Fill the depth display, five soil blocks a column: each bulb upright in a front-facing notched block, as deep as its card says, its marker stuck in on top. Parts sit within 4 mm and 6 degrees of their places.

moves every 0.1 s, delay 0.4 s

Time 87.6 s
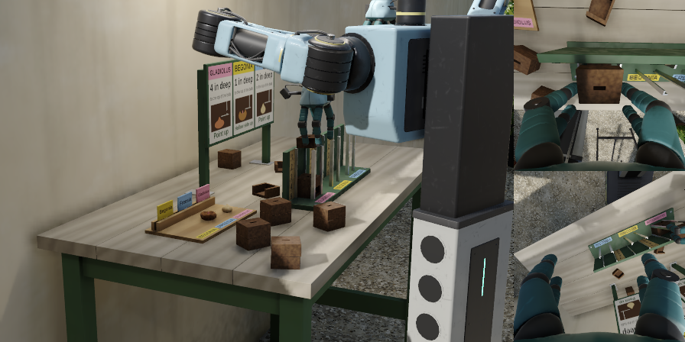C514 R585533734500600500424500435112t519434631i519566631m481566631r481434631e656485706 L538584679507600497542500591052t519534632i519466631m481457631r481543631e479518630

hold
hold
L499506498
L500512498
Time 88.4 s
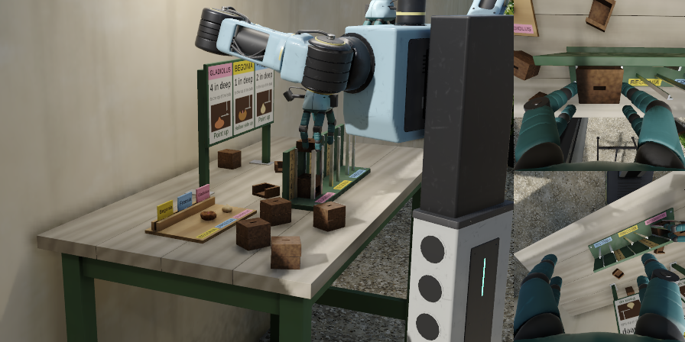C514 R585533734500600500424500435112t519434631i519566631m481566631r481434631e656485706 L538588679500600501542499591052t519534632i519466631m481457631r481543631e480518632

L500524498501500501500e503506505
L500521498e502507504
L499517498
L500511498
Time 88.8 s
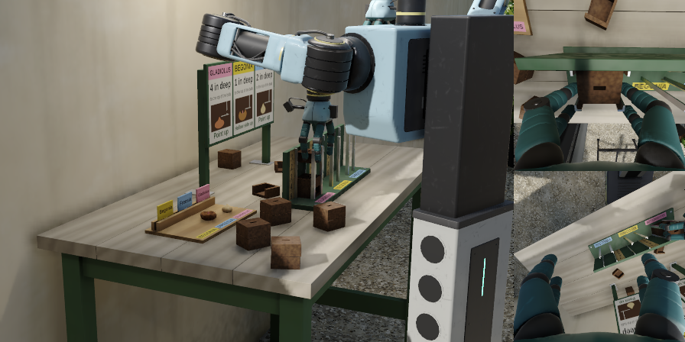C514 R585533734500600500424500435112t519434631i519566631m481566631r481434631e656485706 L538595679499600500542500591052t519534632i519466631m481457631r481543631e480521633

L500506498
hold
hold
hold
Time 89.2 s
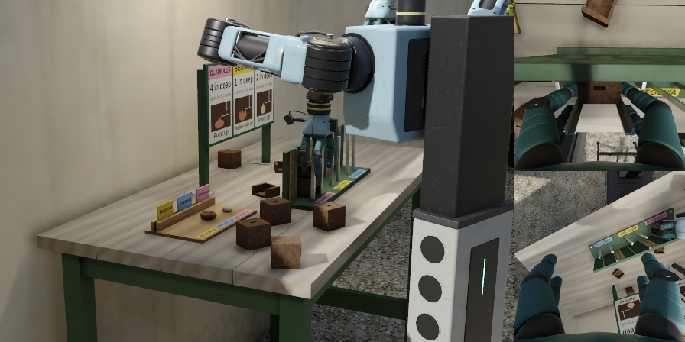C514 R585533734500600500424500435112t519434631i519566631m481566631r481434631e656485706 L538603679499600501542500591051t519534632i519466631m481457631r481543631e481524635

R502498502499503502500
R508495510495510507500
R517493523490520514500
R527494536483530521500e529534506 L500500499
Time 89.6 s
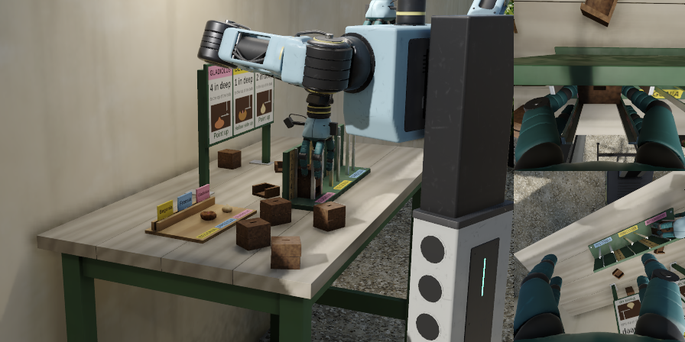C514 R585533734500600500424500435112t519434631i519566631m481566631r481434631e656485706 L538604679498600501542499591051t519534632i519466631m481457631r481543631e481524635

R535500547475538526500e533546508
R539512553467543529500e532559511
R537528554460543530500e525571517
R527546550455539528500e514578520
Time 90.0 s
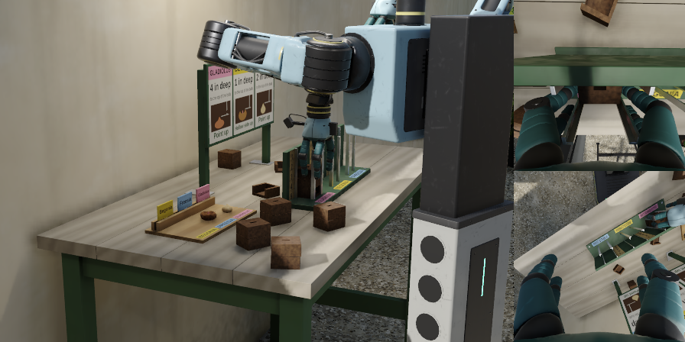C514 R588532739489599493416487447112t519434631i519566631m481566631r481434631e659489707 L538604679498600502542499591051t519534632i519467631m481457631r481543631e481524635

R511559543452532524500e499578524
R492566533453525519500e485574526
R476565523456517513500e473565526
R468557513463511508500e469552522
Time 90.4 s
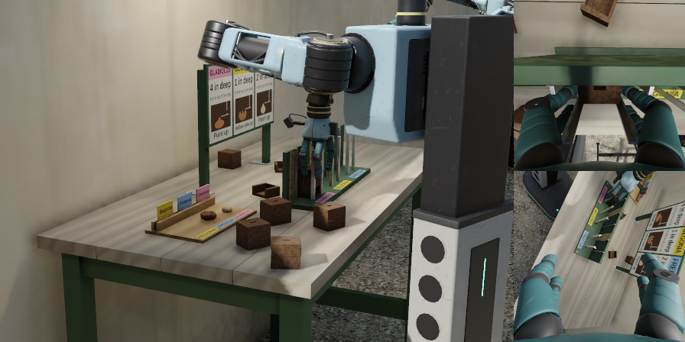C514 R601538759441575469419442514112t519434631i519566631m481566631r481434631e672515712 L538604679498600502542499591051t519534632i519466631m481457631r481543631e481524635

R466543506471506504500e469536518
R473529501481503502500e476523513
R483515499490502500500e485511509
R493506498
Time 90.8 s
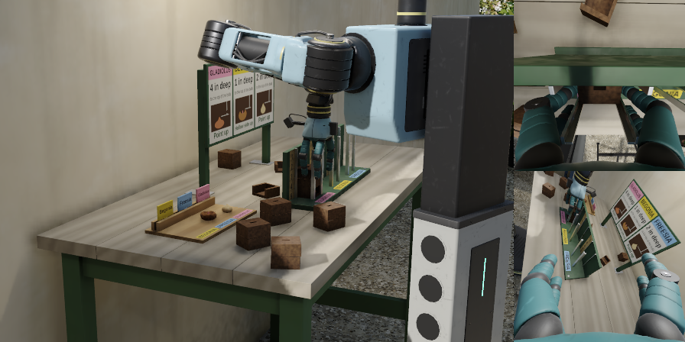C514 R596559769420539455440450562112t519434631i519566631m481566631r481434631e665538721 L538604679498600501542499591051t519534632i519467631m481457631r481543631e481524635

R498501498
hold
R500499499500500500500
hold
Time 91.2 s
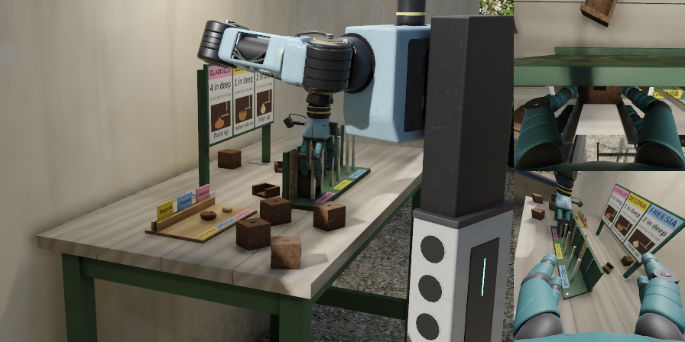C514 R589567770418530451443461572112t519434631i519566631m481566631r481434631e659544724 L538604679498600501542499591051t519534632i519467631m481457631r481543631e481524635

Lt500499500i500501500
Lt500501500i500501500
L500497498t500502500i500498500m500498500r500502500
L500492498t500504500i500496500m500495500r500505500
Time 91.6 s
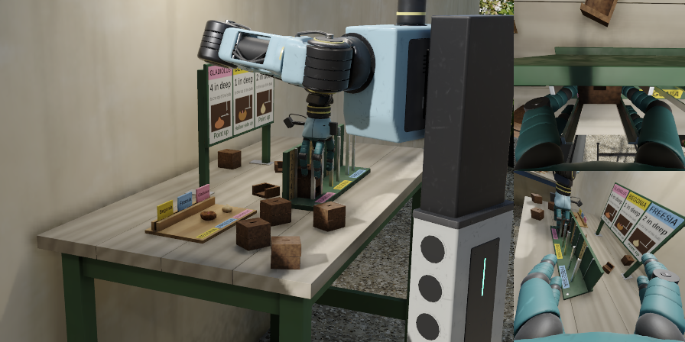C514 R589567770418530451443461572112t519434631i519566631m481566631r481434631e659544725 L538604679498600501542499591051t519534632i519467631m481457631r481543631e481524635

L500481499t500504500i500495500m500496500r500504500
L500468499t500505500i500495500m500501500r500499500
L497458497t500505500i500494500m500504500r500496500
L493452494500501500500
L481456484501503501500i500497500
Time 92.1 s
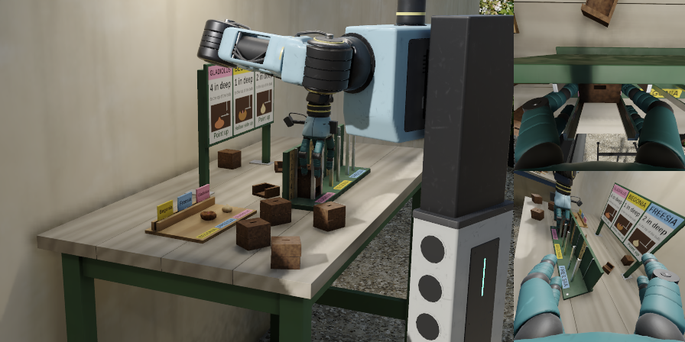C514 R589567770418530451443461572112t519434631i519566631m481566631r481434631e659544725 L538601679499600501542499591059t519538632i519463631m481453631r481547631e481523634

L464465471502506502500
L449474460503508504500
R499499497 L440479453503509504500e472494423
L438480451503510505500e478499416
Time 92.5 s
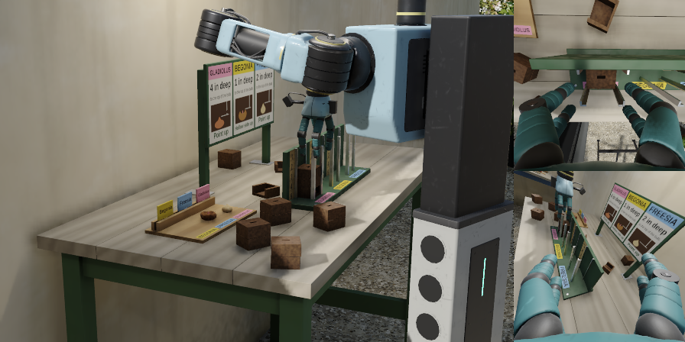C514 R589567770418530451443461572112t519434631i519566631m481566631r481434631e659544725 L537588678498600502543499590069t519542632i519458631m481457631r481543631e479518631

L439480451502510505500e486505412
L440480451502510505500e495513409
L439481452502509505500e505520410
L439482451502509505500e514527412
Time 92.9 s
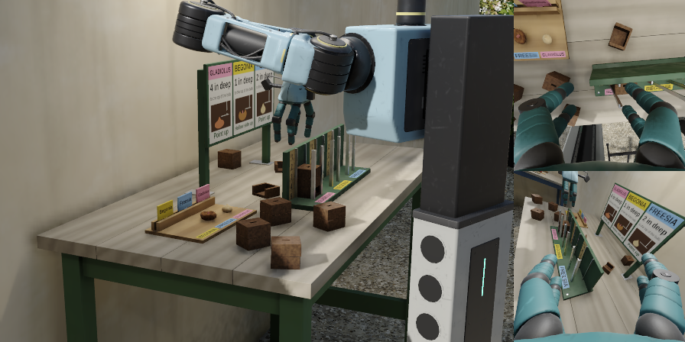C514 R589567770418530451443461572112t519434631i519566631m481566631r481434631e659544725 L517578663495600508553496585070t519543632i519457631m481457631r481543631e468513603

L438484451502509506500e523530420
L438486450502509506500
L438489451502509507500
L442493453501509506500
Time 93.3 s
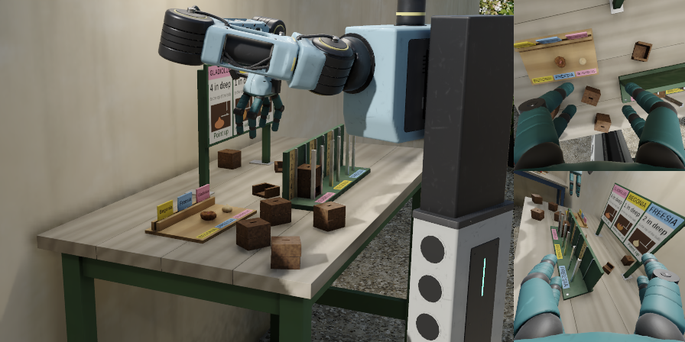C514 R589567770418530451443461572112t519434631i519566631m481566631r481434631e659544725 L498572650491599512561496579070t519543632i519457631m481457631r481543631e467517579

L449496458501508506500
L460498467500506505500
L472500477500504504500
L483500486
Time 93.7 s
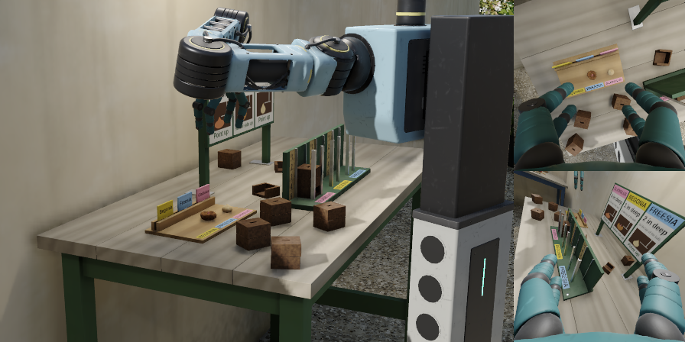C514 R589567770418530451443461572112t519434631i519566631m481566631r481434631e659544725 L476567633487598517570497571070t519543632i519457631m481457631r481543631e476529552

L492500492
hold
L499500498
L500500499
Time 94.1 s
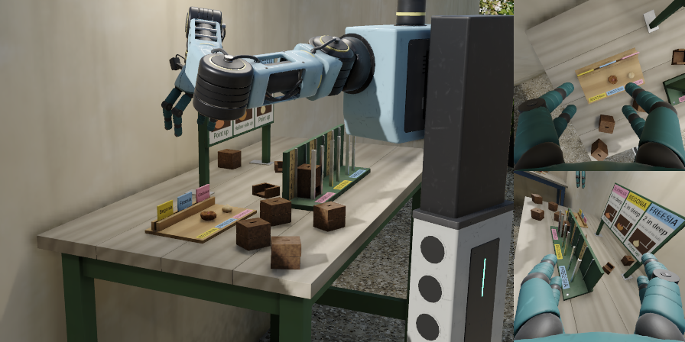C514 R589567770418530451443461572112t519434631i519566631m481566631r481434631e659544725 L463566623484597519575499566070t519543632i519457631m481457631r481543631e485536541

hold
hold
hold
L501500500
hold
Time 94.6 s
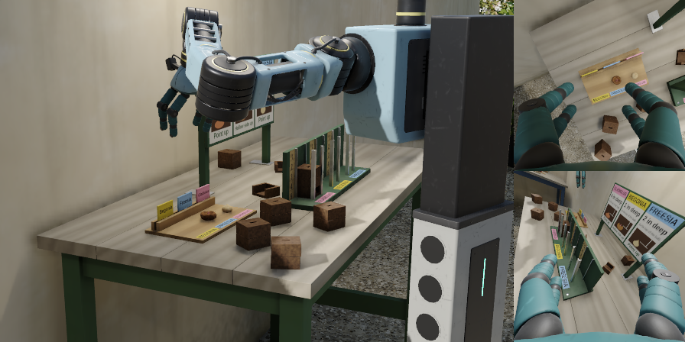C514 R589567770418530451443461572112t519434631i519566631m481566631r481434631e659544725 L462566622483597519575500566070t519543632i519457631m481457631r481543631e487536540

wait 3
B500496503
B501490508
B502483515
B503476521
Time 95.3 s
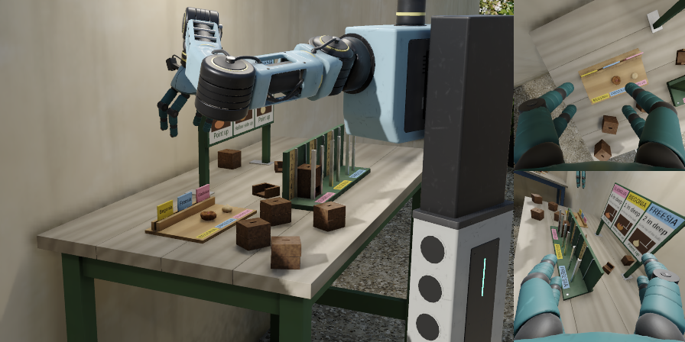C514 R589567770418530451443461572112t519434631i519566631m481566631r481434631e659544725 L462566622483597519575500566070t519543632i519457631m481457631r481543631e486536540

B504468527
B505461532
B506455537
B507450542
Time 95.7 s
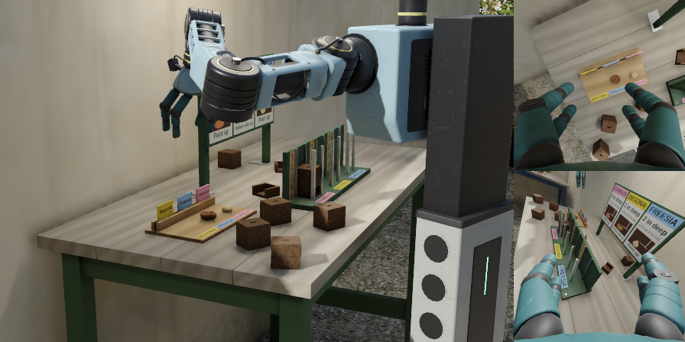C514 R587567772419530449441461571112t519434631i519566631m481566631r481434631e659544729 L464566621483597519574500567070t519543632i519457631m481457631r481543631e490536541

B508445547
B509441551
B509437554
B510434556
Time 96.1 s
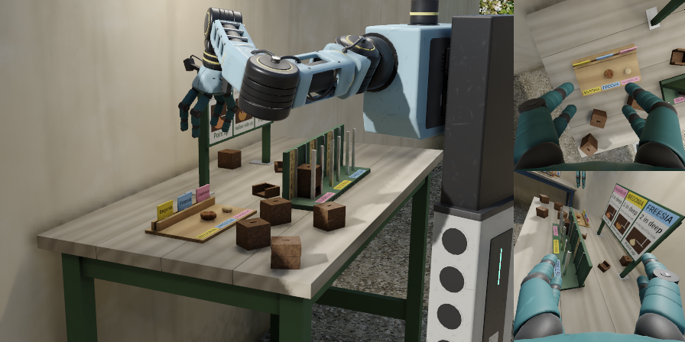C514 R584567783424530442435461565112t519434631i519566631m481566631r481434631e659544746 L474566622481597517568500574070t519543632i519457631m481457631r481543631e508536544

B510432558
B511431559
B511430560
B511430560
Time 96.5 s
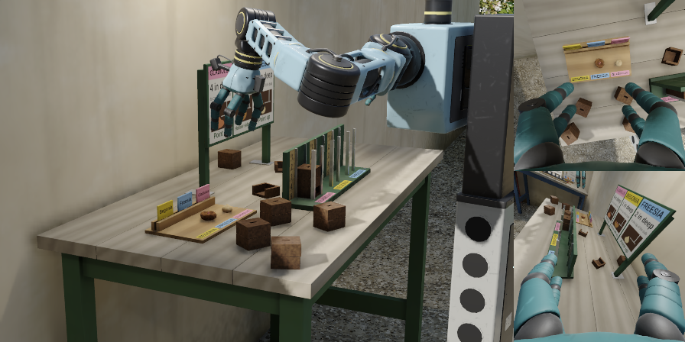C514 R575567799433530432426461555112t519434631i519566631m481566631r481434631e654544774 L490566625479597514556500583070t519543632i519457631m481457631r481543631e534536552

B510430559
B510432557
B510435556
B509438553
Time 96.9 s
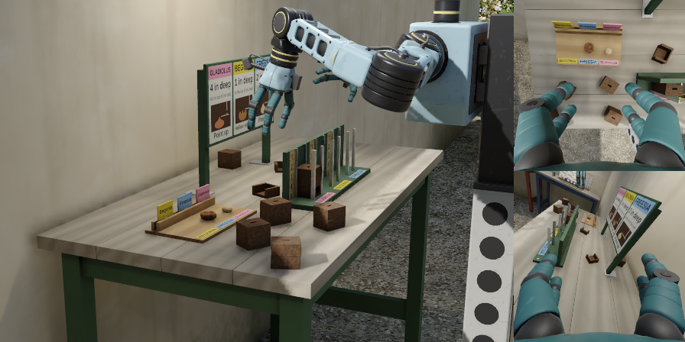C514 R563567817446530422418461542112t519434631i519566631m481566631r481434631e645544805 L508566630477597510541500591070t519543632i519457631m481457631r481543631e564536566

B508442550
B508446545
L501500498 B507452541
B506457536
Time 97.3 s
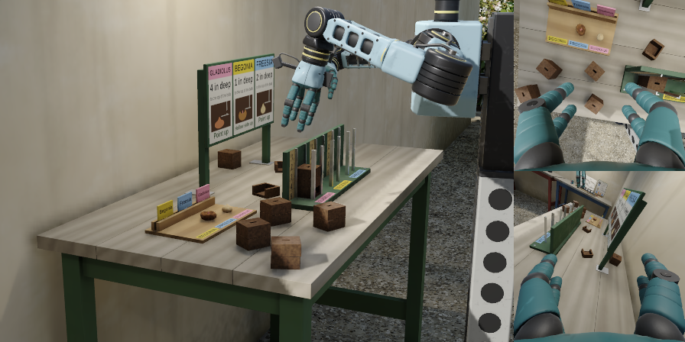C514 R547567833459530414412461528112t519434631i519566631m481566631r481434631e630544834 L525566639475597506526501597070t519543632i519457631m481457631r481543631e591536585

B504464531
B504470525
B503478519
B502485513
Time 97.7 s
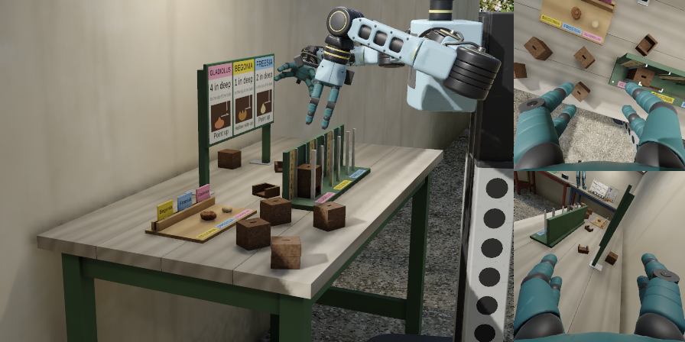C514 R533567843471530409409461516112t519434631i519566631m481566631r481434631e615544855 L537566648475597503512501599070t519543632i519457631m481457631r481543631e609536603

B500492507
hold
hold
hold
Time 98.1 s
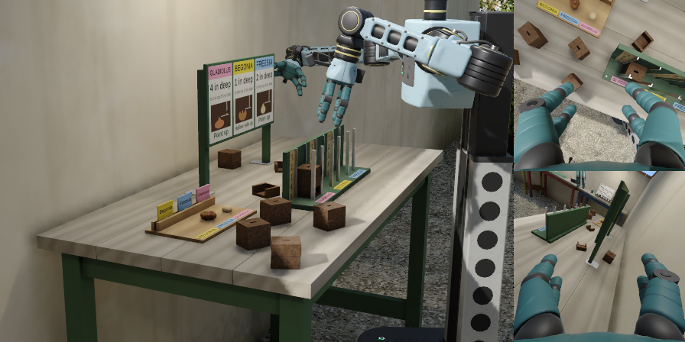C514 R524567848478530407408461509112t519434631i519566631m481566631r481434631e606544867 L543566654474597501505501600070t519543632i519457631m481457631r481543631e619536615

hold
hold
hold
hold
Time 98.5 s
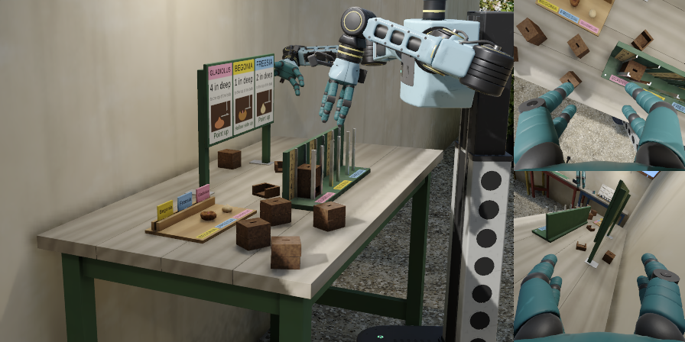C514 R523567848480530407408461508112t519434631i519566631m481566631r481434631e604544868 L544566654474597501503500600070t519543632i519457631m481457631r481543631e621536616

hold
R499503495500501499500t500507500i500493500m500493500r500507500
R495509490499502497500t500512500i500488500m500488500r500512500
R489518481498504495500t500511500i500489500m500489500r500511500
